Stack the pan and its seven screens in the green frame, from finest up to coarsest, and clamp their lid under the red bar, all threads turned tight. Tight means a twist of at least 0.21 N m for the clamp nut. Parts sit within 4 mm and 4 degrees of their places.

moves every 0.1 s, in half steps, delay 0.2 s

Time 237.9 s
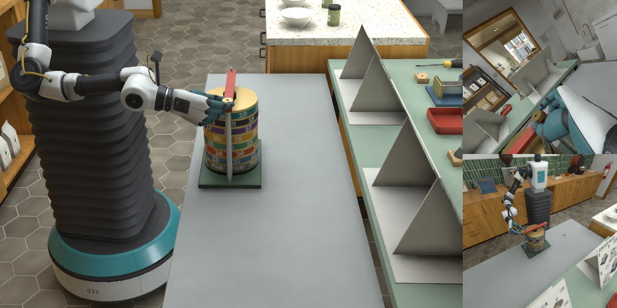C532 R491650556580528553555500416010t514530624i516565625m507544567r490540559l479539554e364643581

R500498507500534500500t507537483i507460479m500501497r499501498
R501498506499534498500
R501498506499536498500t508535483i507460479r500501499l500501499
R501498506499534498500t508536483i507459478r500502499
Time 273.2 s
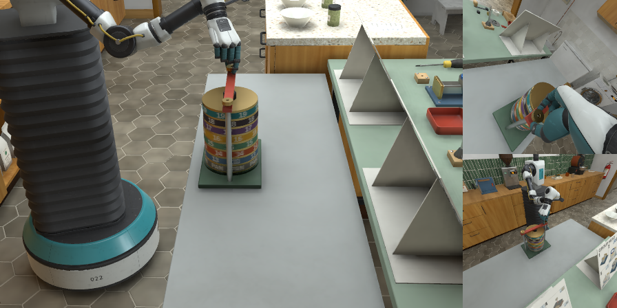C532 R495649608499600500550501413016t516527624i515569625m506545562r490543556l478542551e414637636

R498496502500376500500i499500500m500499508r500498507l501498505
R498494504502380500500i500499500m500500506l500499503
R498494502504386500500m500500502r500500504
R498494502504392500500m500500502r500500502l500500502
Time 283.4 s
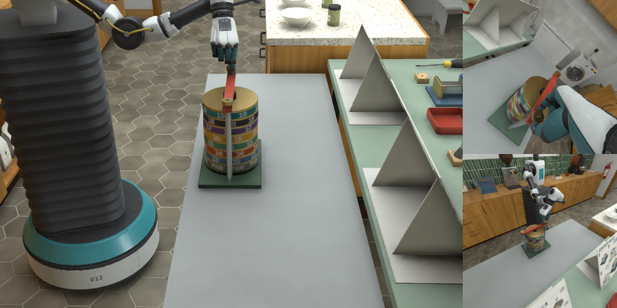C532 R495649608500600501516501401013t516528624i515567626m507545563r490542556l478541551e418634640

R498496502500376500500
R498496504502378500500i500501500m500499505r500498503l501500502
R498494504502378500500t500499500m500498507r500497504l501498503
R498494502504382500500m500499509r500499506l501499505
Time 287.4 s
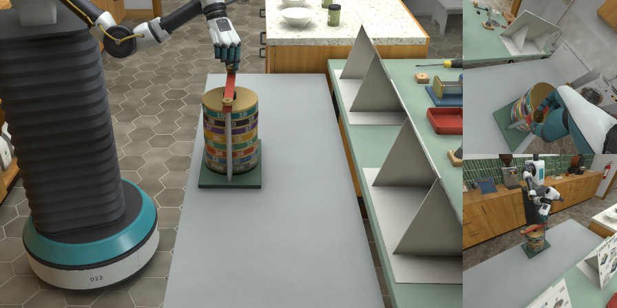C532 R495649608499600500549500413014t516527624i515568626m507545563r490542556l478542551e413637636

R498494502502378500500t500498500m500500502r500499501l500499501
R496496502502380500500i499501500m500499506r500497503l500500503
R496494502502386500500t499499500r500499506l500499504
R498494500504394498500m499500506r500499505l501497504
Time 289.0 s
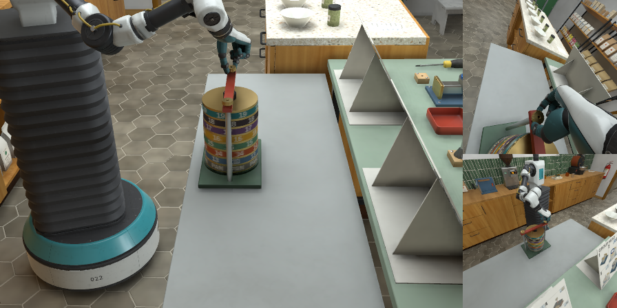C532 R495649608499600499561501579011t515528624i516565625m506543571r490540564l479539557e408621606

R498494502500602500500t503523492i503475491m500500497r500500497l500500498
R498496500500604498500t503519494i504479493m500500497l500500498
R498496500498612498500t502516495i503483494m500500497r500501497l500501498
R498496500498618498500t501513496i502485495m500500497l500501498
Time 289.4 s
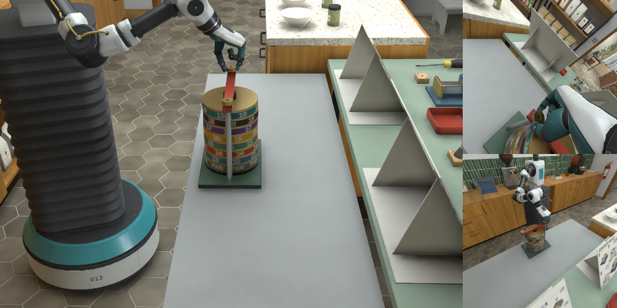C532 R495649609499600500596501526010t515529624i515565625m506544568r490540560l479540554e397627600

R496494502500624500500t500511497i501487496r500501498
R496494500500624500500i502486496m500501498r500501498l500501499
R496494502498624502500t501514496i503483495l500501499
R496496502498624502500t502516495i503482494m500501499r500501499
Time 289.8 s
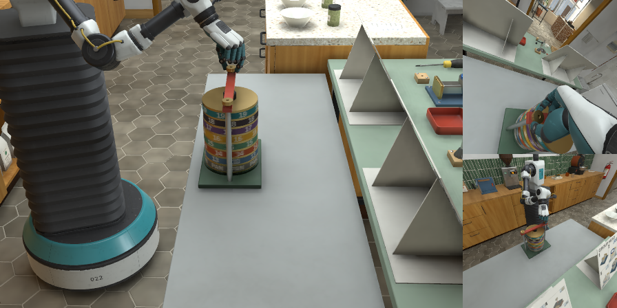C532 R495649608500600501587500451011t516529624i515566625m506544564r490541558l478541552e402638617

R496496502498622502500r499502499
R496494502498594502500t501511497i501488497r500501500
R496494504498514502500t500503500i500498500r500499500
R496494502498432502500t500498500i500502500
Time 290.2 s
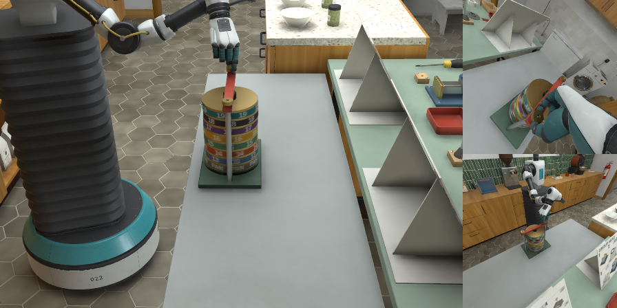C532 R495649608501600501514501401012t515529624i516565625m506545563r490543556l478542551e416635639

R494496501500386500500t500496500i500503500
R494496501500378500500t500495500i501503500
R498496502500376500500
R500496504500374500500i500501500m500499503r500500502l500499501
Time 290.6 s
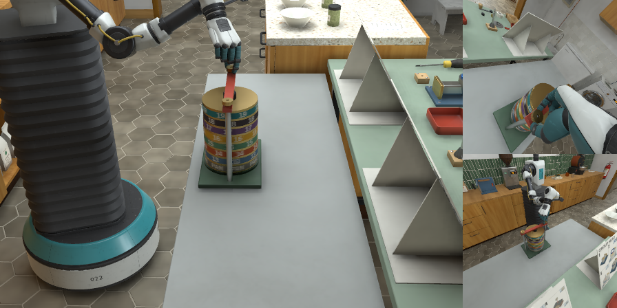C532 R495649608499600500552500415016t515526624i515569625m506545563r490541556l478542551e413638635

R500496504502374500500m500499507r500501504l500498504
R498496504502378500500t500499500m500498507r500499504l500499503
R498494502504384500500i500501500m500500506r500499503l501499505
R498494502504392498500m500500505r500498504l501499504
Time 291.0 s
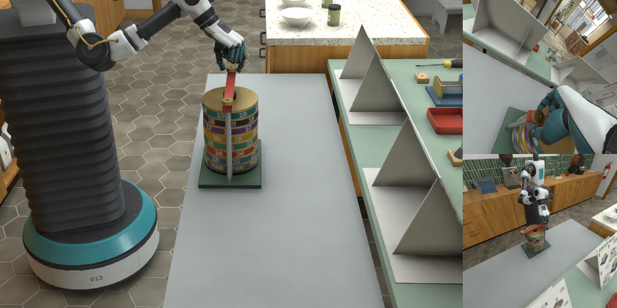C532 R495649608499600499598501481019t515523624i515571626m506544568r490542559l478540553e400636612

R498492500504398498500m500500502r500498503l501499504
R500494500502400500500m500500502r500500502
R500494500502402500500t500505500i500495500r500501503l500500502
R500496504502408500500
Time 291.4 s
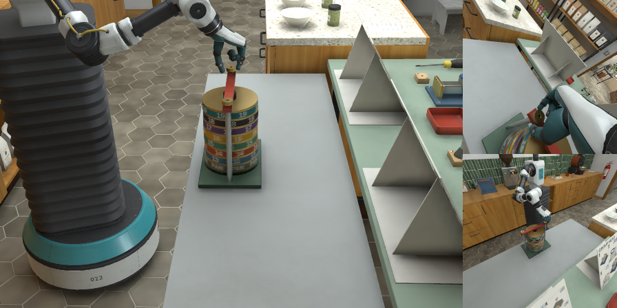C532 R495649608499600499590501543020t515523624i516572626m506543573r490539563l479539558e398625600

R498496502502416500500i500494500
R498494504502440500500t500501500i500497499
R496494502500496500500t501512497i502486496m500500499r500500499l500500499
R496494500498550498500t502525492i504476491m500500497r500500497l501500497
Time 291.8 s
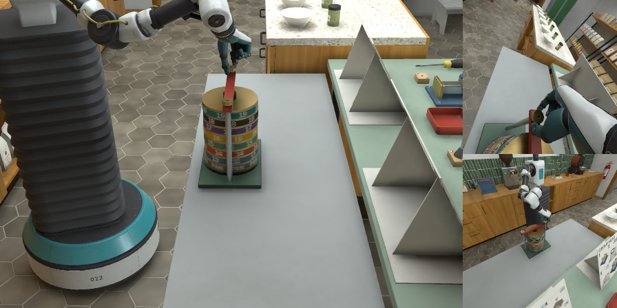C532 R495649608500600500543500590014t515527624i515567626m506543574r490540566l479539560e412619609

R494496501498580498500t502531488i504472488
R494494501500590500500t503529489m500500497r500500497l501501497
R496494502502596500500t506528489m500500497r500500497l501500497
R496494504500600498500t509526491i500473489m500500497l500500498
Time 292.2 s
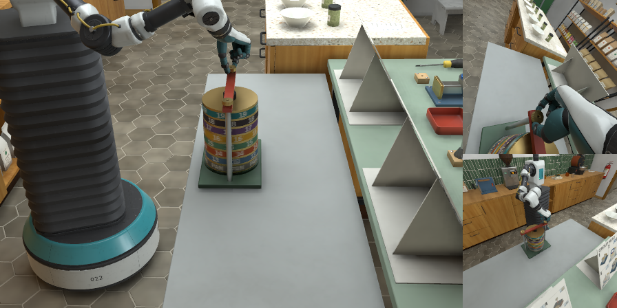C532 R495649608500600499568501573010t512529624i519564625m507543571r490540563l479539557e407621605

R496494504500604498500t510524492i499475490m500500497r500500497l500500498
R496494504500606498500t510522493i498477491m500500497l500500498
R498496502500614500500t510520493i500479492m500500497r500501497l500501498
R498496502498620500500t505515495i503483495m500500497l500501498
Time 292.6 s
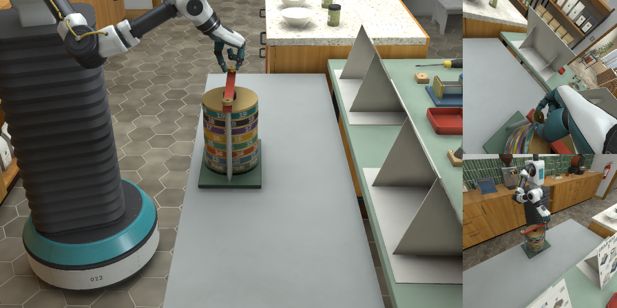C532 R495649608499600500599500515010t513529624i515565625m507543567r491540560l479540554e397627600

R496494504498626500500t502512496i502487496m500501498
R496494504498624500500t500510497i502488497m500501498r499501499l500501499
R496494504498624500500t500509498i502489497m500501499r499501499l500501499
R496496502498624502500t500511497i502485496m500501499
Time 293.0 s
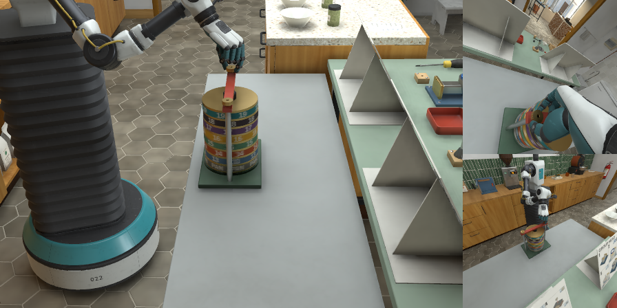C532 R495649608500600501580501440011t518529624i515566625m507544564r491541557l479541552e403639618

R496494504498624502500t500514496i502484495r500501499
R496494504498604502500
R496494504498560500500r500501499
R496494504498522500500
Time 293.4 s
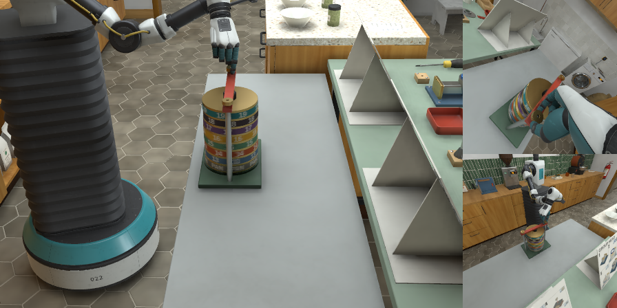C532 R495649608500600501511501401012t517529624i515565625m507545563r490542556l478542551e417635639

hold
hold
hold
R496494504500494500500
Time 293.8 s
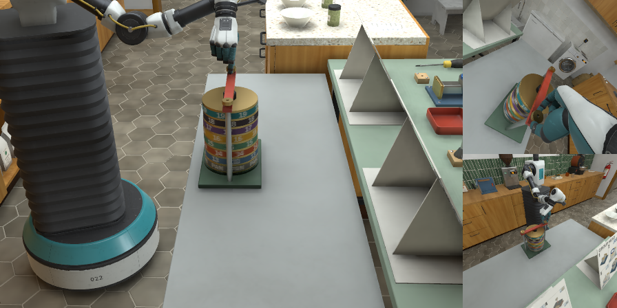C532 R495649608500600500494500400012t517529624i515565625m507545562r490543556l478542551e422630644

R496494502500456500500t500506498i501492498
R496494502500412500500t500499500i500501500
R496494502500384500500t500497500i500502500
R496494502500376500500t499496500i500504500
R498496502500378500500t499496500
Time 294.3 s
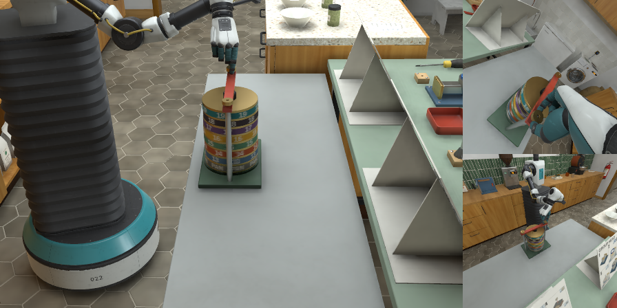C532 R495649608499600500521500402013t517528624i515567625m507545562r490543556l478542551e417635640

R498496502502378500500t500497500
R498496502502378500500t499498500i500501500m500499504r500498502l500499502
R498496502502378500500m500499506r500498506l500499503
R498496502504386500500m500500506r500500505l501497504
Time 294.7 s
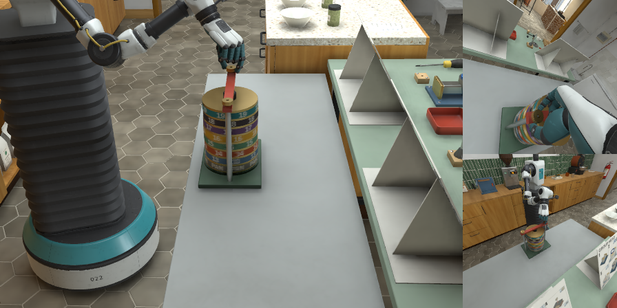C532 R495649608499600499586501449019t517524624i515570625m507545562r490543556l478542551e403639619

R498494500504394498500m500500506r500500503l501499505
R498494500504398498500t499499500m500499505r500500502
R500494500502402500500r500500502l500500503
R500496500502404500500t499504500i500495500m499500503r500499504l500500503
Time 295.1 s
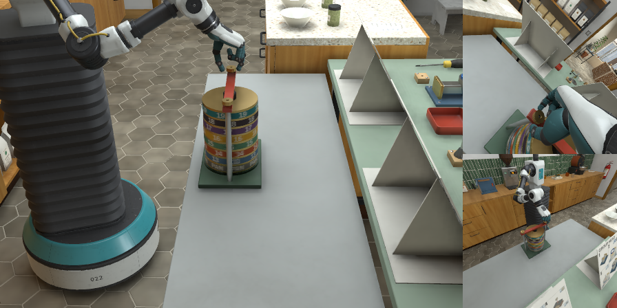C532 R495649609499600499597501525020t516523624i515571625m507544570r490541561l479539556e397628601

R500496502502410500500
R498496500502414500500i500495500
R498494502500430500500t500503501i500496500r500500501
R496494502500484500500t500506499i501492498l500500499
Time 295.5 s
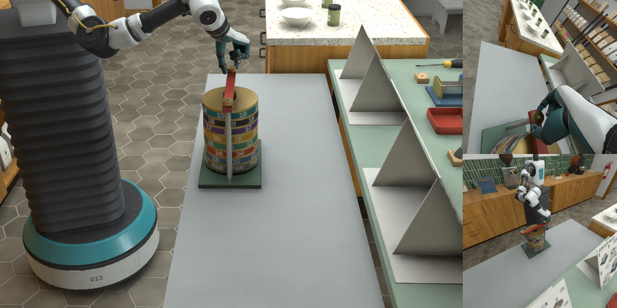C532 R495649608500600499568501573017t515524624i515569626m506543574r490540564l479539559e407621605

R496496502498542500500t502520493i504478492m500500497r500501498l500500497
R492496501498576500500t504533487i506469486r500500497l501500497
R494496501500588498500t504527490i504474489m500500497r500500497
R494494503500596498500m500500497r500500497l501501498
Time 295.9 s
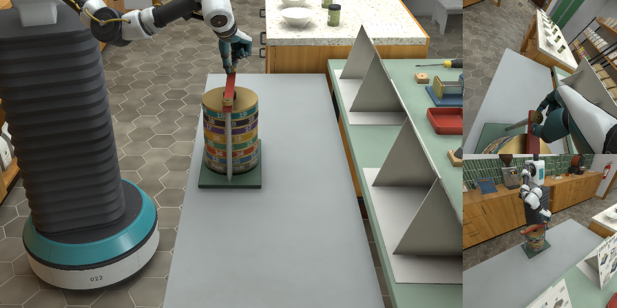C532 R495649608499600500550501587012t514527624i516564625m506544574r490540565l478539559e412619608

R496494502500600500500t505524492i504475491m500500497r500500497l501500498
R496494504500602500500t505521493i502477492m500500497r500500497l500500498
R496496502500604498500t506518495i503480493m500500497r500500497l500500498
R496496502500612498500t504514496i503484495m500500497l500500498
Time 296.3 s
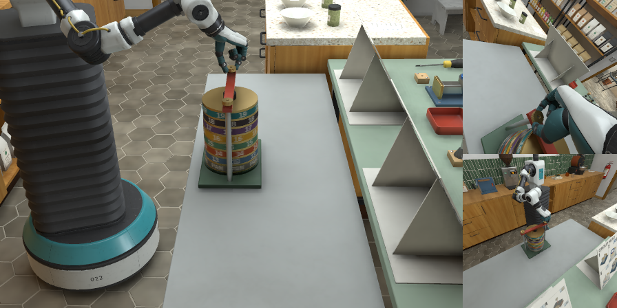C532 R495649608499600500591501542010t513529624i516565625m506544569r490540561l479540556e398625600

R496496502500620500500t503510497i502487496m500500497r500501497l500501498
R496494504498624500500t502508498i502489497m500500497l500501498
R496494504498626500500i501488497m500501498
R496496504498626502500t502511497i502485495m500501498r499501499l500501499
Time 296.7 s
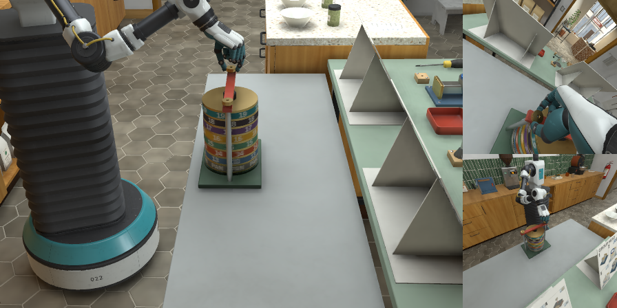C532 R495649608500600501596500471011t515529624i515565625m506544566r490540558l479540553e399636610

R496496504498626502500t502515496i503482494l500501499
R496494504498624502500i503482494r499501499
R496494504498596500500t501510498i501488497
R496494504498516500500t501502500i500497500
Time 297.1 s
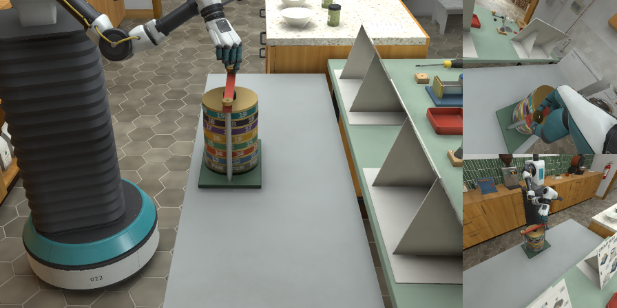C532 R495649608500600501543501410012t516528624i515565625m506545563r490542557l478541551e413638634

R496494504498434500500t501498500i500502500r501499501l500499501
R494496503498388500500t501496500i500503500
R496496500500376500500t499502500i501494499m500499512r500499510l501498508
R498496500500376500500t500511498i502486497m500499510r500499507l501498506
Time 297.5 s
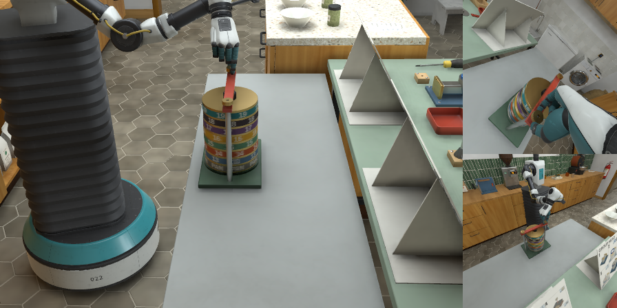C532 R495649608500600501524501403013t516528624i515567626m506545563r490542556l478542551e416635639

R498494504500404500500t501523494i503476493m500500505r500500503l501500503
R499494506502488498500t502530489i505469487m500500497r500500497l500501498
R498494504502568498500t502526491i505472489
R501496506502612500500t501521492i504476491m500500497r500500497l500500498
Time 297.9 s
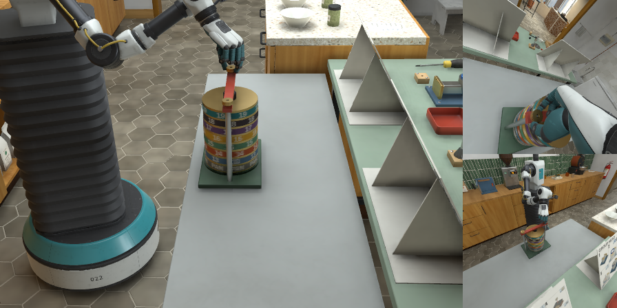C532 R495649608499600499586500448011t516529624i515566626m506543572r490540564l479539557e403639619

R499496506500624500500t504517495i502481494m500500497r500500497l501501498
R498496504498626500500t505513496i501484495m500500497l501501498
R496494502498612500500t506511497i501486496m500500497r500501497l500501498
R496494502498570502500t506509498i500489497l500500498
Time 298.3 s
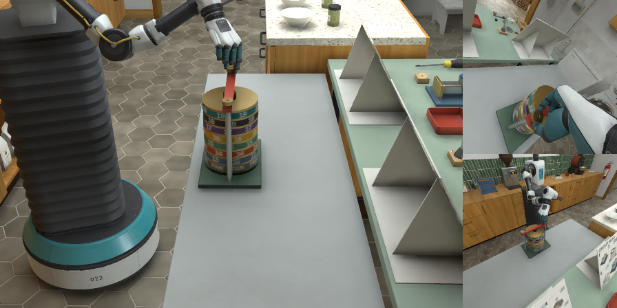C532 R495649608500600501544501410010t512530624i516566626m506544567r490540560l479540554e413638635

R494494503t507508498i501490497m500501498l500500498
Ri501490498r499501499l500501498
Rm500501499l500501499
hold
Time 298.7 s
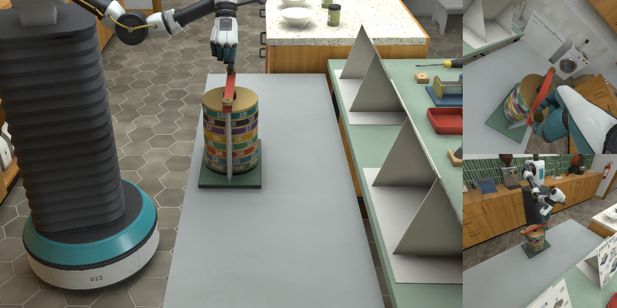C532 R495649608500600501495501400011t512529624i515566626m506544564r490541557l479541552e422630644

R498496502500500500500t501504500i500495499
R500496502500496498500t499499500i501500500r501499500l500499500
R498496502501494488500t499497500i501502500
R494498501503492474500t500495500i501504500
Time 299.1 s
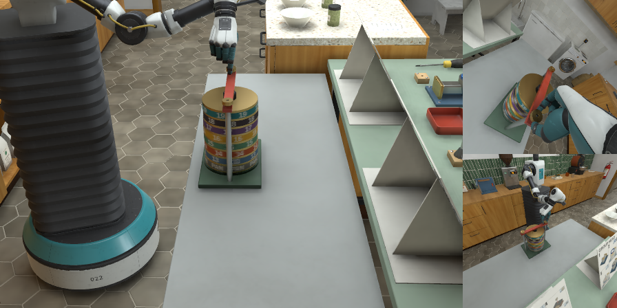C532 R495649608499600500494500400012t515529624i515567626m506545563r490542556l478542551e422630644

R490498499504492461500t500491500i500508499m500499504r500500503l500500502
R488498499504492457500t501492500i499508499m500498507r500499504l501499503
R488498499504492457500t501495500m500498507r499499507l501498506
R490498501506490457500t501498500i499501500m500500506
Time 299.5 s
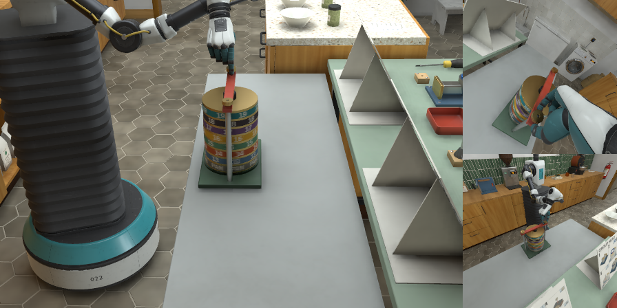C532 R495649608514599502500502400020t513523624i516571626m506544564r491541557l478541551e416636639

R492500501506490459500m500501504r500500504l500500503
R492502501506492459500i500498500m500501503r500500502l500500502
R492502501506492459500r500500502l500500502
R492504501506492457500
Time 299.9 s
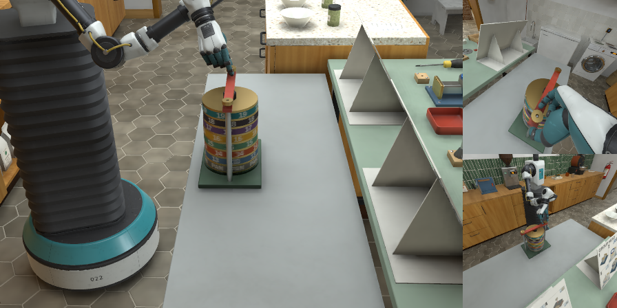C532 R494649608541591507507504400026t514519624i515576625m506543572r490540564l479539557e403645629

R494504499506490457500
R494504499504490457500
R494504499506492459500
R494504501506492457500
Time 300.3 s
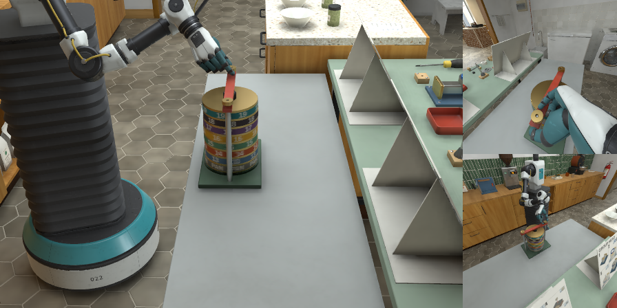C532 R494649608565575512513505401026t514518624i515575625m506544574r490540566l478539559e388648617

R496504500506492457500
R496504500504490457500t501502500i500498500
R496504500504490457500t501506499i501495499
R496504500504490457500t500501500i500499500
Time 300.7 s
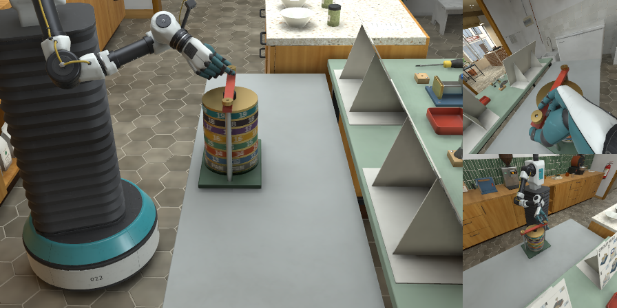C532 R494650608582554519520503402026t514518624i515575625m506544574r490540566l478539559e374648608

R496504502505492467500t500507499i500493499
R498502502504496482500t500499501i499502501
R498498502501498492500t501507499i501494499
Rt500498501i500502501
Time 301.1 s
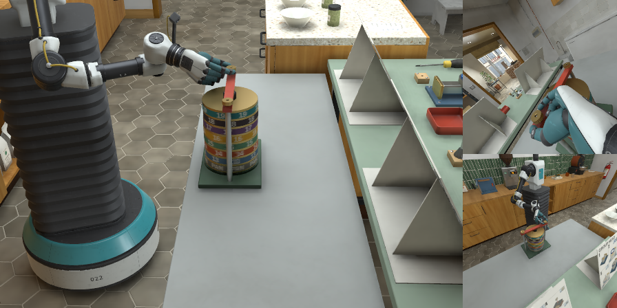C532 R494650608592530525526500404020t515522624i515571625m506544574r490540566l478539559e366647604

hold
hold
hold
hold
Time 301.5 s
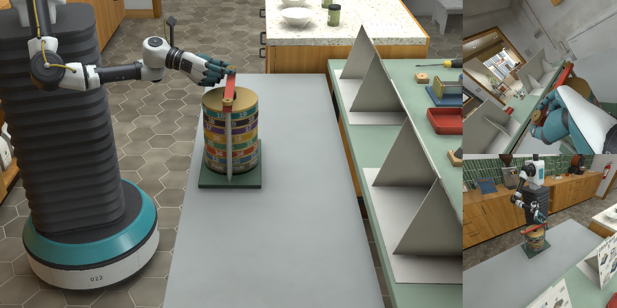C532 R494650608593527526527499404020t515522625i515572626m506544574r490540566l478539559e365646604

hold
R502498502
R504498502
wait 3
R498496502500502500500
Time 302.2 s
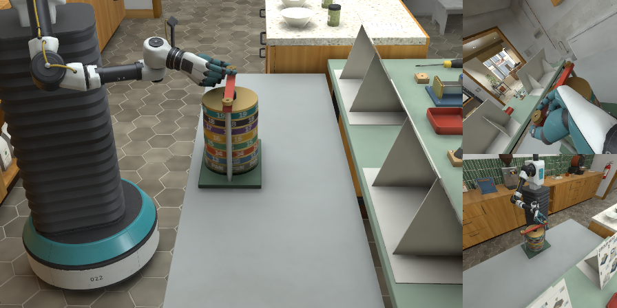C532 R494650608593527526527499404020t515522625i515572626m506544574r490540566l478539559e366647604

Rt500507500i500493500
R500494502t500513500i500487500
Rt500506499i500494499
Rt502518494i503482494m500500498r500501498l501500499
Rt504533486i506469485m500500497r500500497l501500497
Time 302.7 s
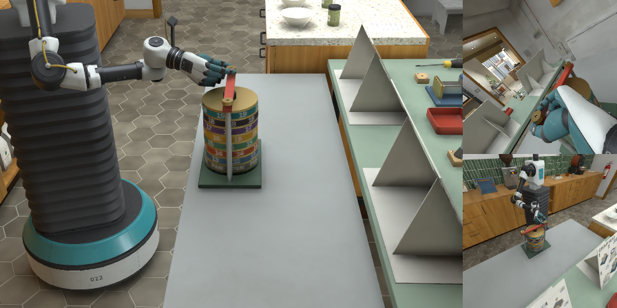C532 R494650608593527525526499404013t515527625i515567626m506544574r490540566l478539559e366647604

Rt505541480i507462479m500500497r500500497
R498496502500502500500i507463480m500500497r500500497l501500497
R496496504502512500500t506540480i508462480m500500497r500500497
R494496505500524500500m500500497r500500497l500500498
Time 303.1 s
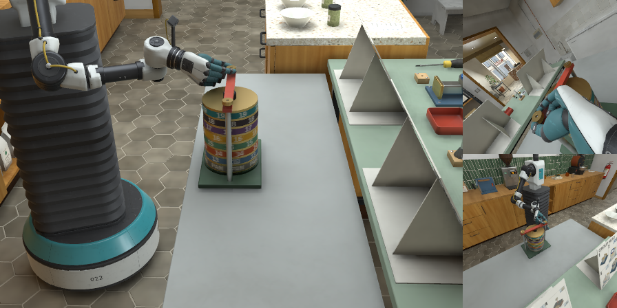C532 R494650608593527525526499404010t515529624i515564625m507544571r490540563l479539557e366647605

R497496506500532500500m500500497r500500497l500500498
R497498506500532500500
R495498507500532500500t506539481m500500497r500501498l500501498
R494498505500534500500
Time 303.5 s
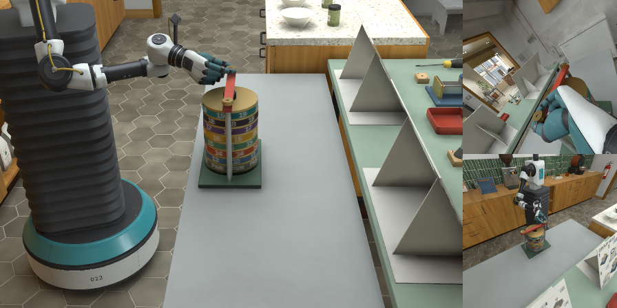C532 R495650608595527517517500402009t514530624i515565625m507544568r490540560l479539554e369652612

R494496505500534500500m500500497r500501498
R499496506500534500500
R499498506498532500500i508461479m500501498r499501499l500501499
R499498506498532500500
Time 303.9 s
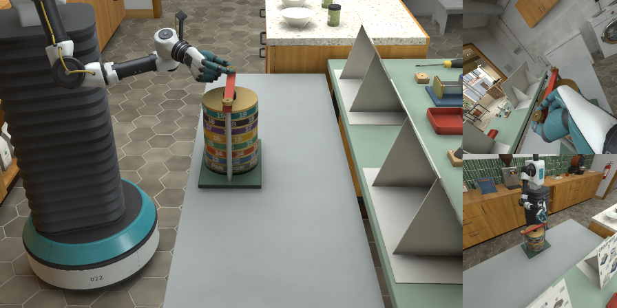C532 R494650608596527494493500400009t514530624i515565625m507544564r490541558l479540552e374657625

R501498506500532500500
R501498506500534500500r500502499
R501498506500534500500
R500498504500534500500
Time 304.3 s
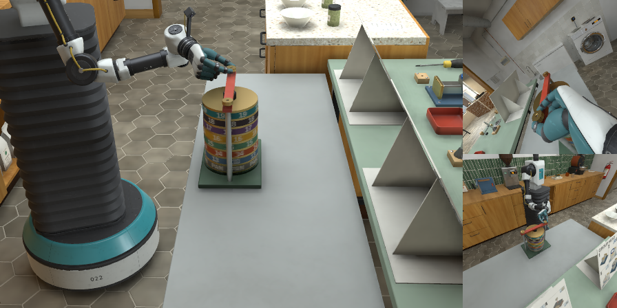C532 R494650609593527474473500404010t514531624i515565625m507545563r490541557l478541551e382659636

R500498504500534500500
R500498504500532500500
R500498504500522500500
hold
